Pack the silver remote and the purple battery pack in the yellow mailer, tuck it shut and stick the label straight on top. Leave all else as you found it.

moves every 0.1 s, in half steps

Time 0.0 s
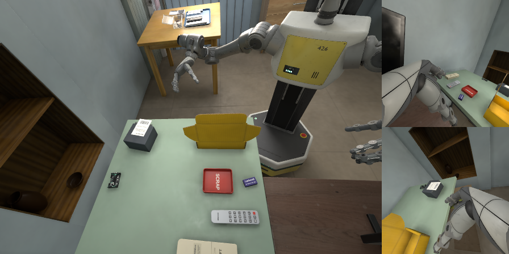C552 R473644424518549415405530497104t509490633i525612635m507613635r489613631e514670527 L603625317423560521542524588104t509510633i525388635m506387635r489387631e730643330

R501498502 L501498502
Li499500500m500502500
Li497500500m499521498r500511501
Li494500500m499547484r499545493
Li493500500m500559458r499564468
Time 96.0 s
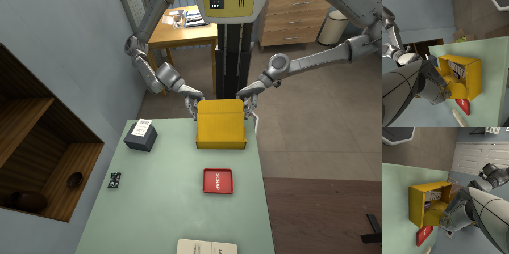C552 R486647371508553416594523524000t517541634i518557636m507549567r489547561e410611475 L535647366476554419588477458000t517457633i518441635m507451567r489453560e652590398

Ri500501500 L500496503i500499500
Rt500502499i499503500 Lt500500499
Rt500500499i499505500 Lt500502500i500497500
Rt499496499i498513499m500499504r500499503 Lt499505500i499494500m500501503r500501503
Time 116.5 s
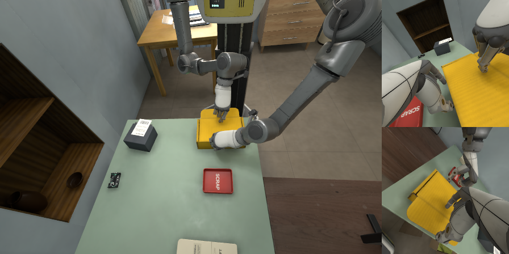C552 R513658385481595523487520403046t512508634i516594635m507547580r489543571e477636463 L508666347493596527600508497031t513482634i516416636m507453580r489456571e590559360

R497502500494500499500t501507500
R499502498490498500500t501508500i500495500
R499504498487498500500t500502500i500495500
R498504501486500501500t500501500i500495500
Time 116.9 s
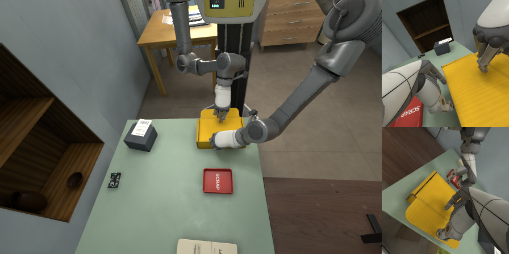C552 R513659384480597516488514402035t513516634i516588635m507547580r489543571e475637465 L508666347493596527600508497031t513482634i516416636m507453580r489456571e590559360

R498506504486500501500t500501500
R498508504484500499500t500501500
R498510507478500501500t500501500
R499512511471500502500i500497500
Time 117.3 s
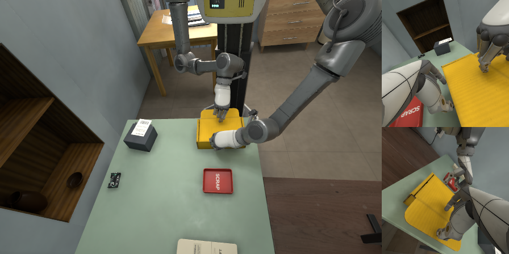C552 R512660383480598503488501401033t513516634i516584635m507547580r489543571e471639470 L508666347493596527600508497031t513482634i516416636m507453580r489456571e590559360

R499512511467500503500t500507499i501491499m500500498r500501499
R500512510467500503500t501515498i502483498m500500496r500500497
R499510508466500501500t502524495i503477495
R499510508466500501500t501518497i501487497m500500497r500500497e467502533
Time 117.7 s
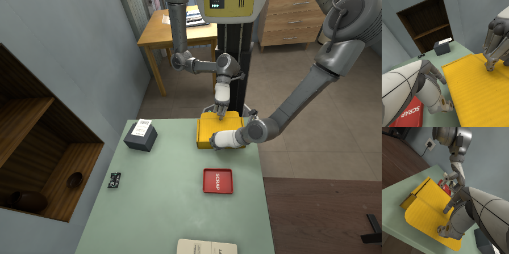C552 R513662384478595479488476404016t515526633i518570634m507547577r489543568e466641479 L508666347493596527600508497031t513482634i516416636m507453580r489456571e590559360

R499512506468500502500t500508499i500499500m500500497r500500497
R497512502471500502500t499499501i499507502
R497510502468500502500t498495501i499509502m500500499r500500499
R497506502467500503500t498491502i499510502m500500502r500500503 Li501500500
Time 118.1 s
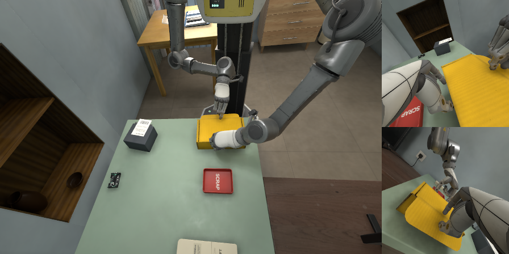C552 R513662384477588458488455412010t516532632i518570634m507547574r489543566e461641485 L508666347493596527600508497031t513482634i516416636m507453580r489456571e590559360

R497506500471498502500t498489502i499510502m500499504r500500505
R498506497477498503500t498489502m500500506r500500505
R496502495481500502500t498488502i499504500
R495500494486500501500t498488502 Lt500501501
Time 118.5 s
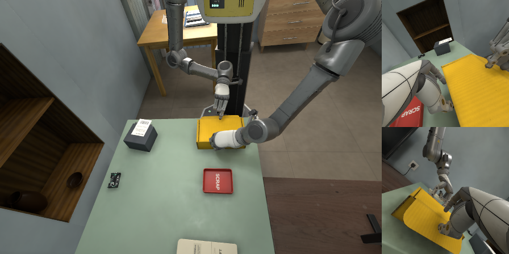C552 R513662384476579443490440421021t515526633i517580636m507547580r489543571e459641487 L508666347493596527600508497031t513482634i516416636m507453580r489456571e590559360

Rt498489502
R495504496t498490501
Rt498490501
Li500500499
hold
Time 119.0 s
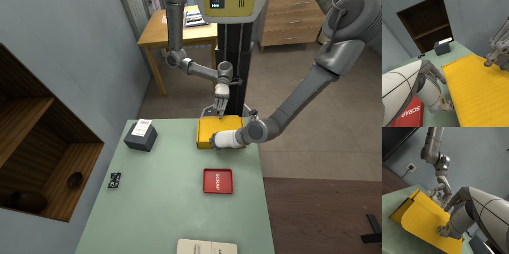C552 R513661383476577441490438423025t514522634i516581635m507547580r489543571e458640486 L508666347493596527600508497032t513482635i516416635m507453580r489456571e590559360

R496494501504498502500t498490500e493496490
R497480502511496504500e493496488
R498468501509496505500t499493500 Lt500500499
R500458503t499497500
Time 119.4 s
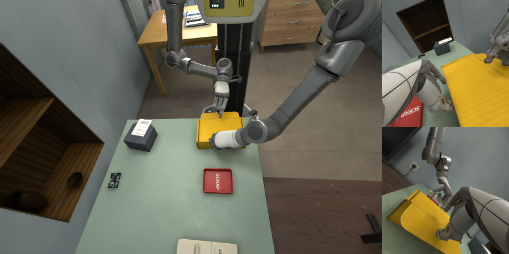C552 R513657383476580445493442419034t513514634i516581635m507547580r489543571e457640485 L508666347493596527600508497032t513483635i516416635m507453580r489456571e590559360

R501450504494498502500t500502500 Li500500501
R499448506488498501500i500499500
R498448504481500502500t501506500e488496491
R500450503477500503500i500497500e487496490
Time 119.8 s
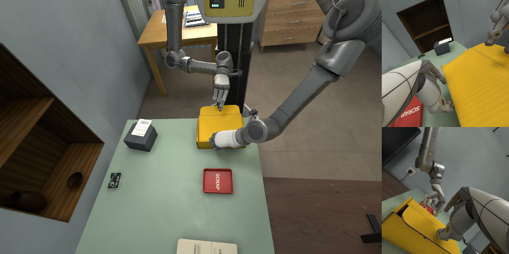C552 R513646384475575439495436424032t513516634i516580635m507547580r489543571e456640484 L508666347493596527600508497032t513482634i516416636m507453580r489456571e590559360

R500450503474500502500t501505500i500498500e487496490
R500450503471500502500t501504500i500497500e485494491
R498450504466500501500t501504500i500497500e483492488
R498454507464500502500t501504500i500496500e482492486
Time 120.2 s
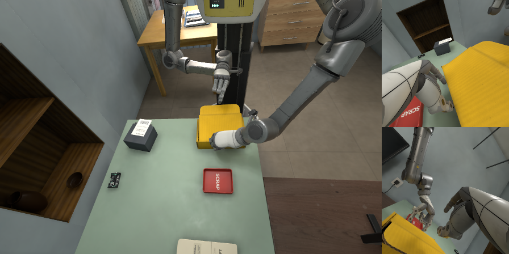C552 R513634383474560424496421439024t514521634i516577635m507547580r489543571e453639483 L508666347493596527600508497032t513482634i516416636m507453580r489456571e590559360

R499466518464500502500t501505500e480494493
R502480532463500501500t501505500i500496500e482494499
R502498539461500502500t501504500e483494501
R501516540462500504500t500504499i500496499e487496500
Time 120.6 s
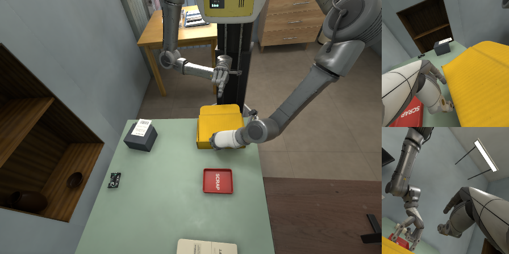C552 R513629388473536411497407463017t515527634i516573635m507547580r489543571e449637483 L508666347493596527600508497032t513482634i516416636m507453580r489456571e590559360

R500530536464500502500t501511497i501488497m500500497r500501498e495498496
R500538530466500501500t500499500i500501500m499500500r500500501e504500492
R499526518478500501500t500504499i501496499m500500499r500500499
R500510507t499496502i499506502m500500502r500500501
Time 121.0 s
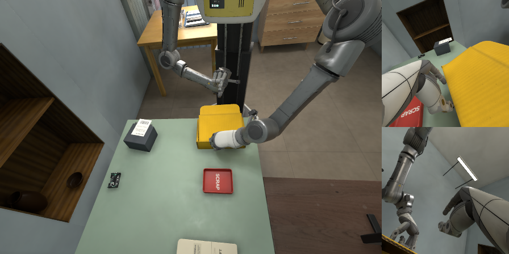C552 R513634394473514405499401486011t515531633i517569634m507547579r489543571e449637482 L508666347493596527600508497032t513482634i516416636m507453580r489456571e590559360

hold
Rr500500501
R498502504t500499500
R498524514
